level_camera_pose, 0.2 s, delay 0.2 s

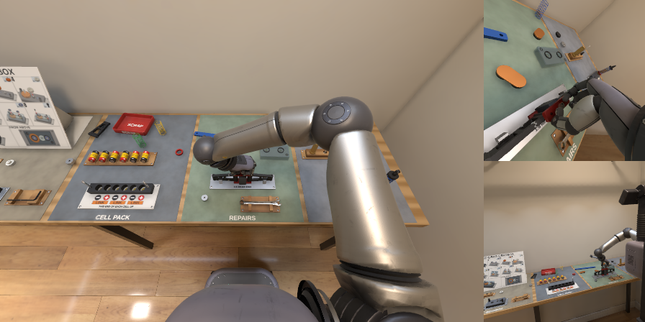R 3 550 323, 0 100 0, 96 0 29, 8, tips 14 25 91, 15 54 92, 5 37 62, -8 34 55. Base. Head 0 56. Camera 619, 0 83 56, 100 0 0
R501637331500600500596500529008t500500500i500500500m500500500r500500500 B500500500 E500500

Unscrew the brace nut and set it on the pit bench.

R500637331500600500578500437008t500500501i500499500 E500499
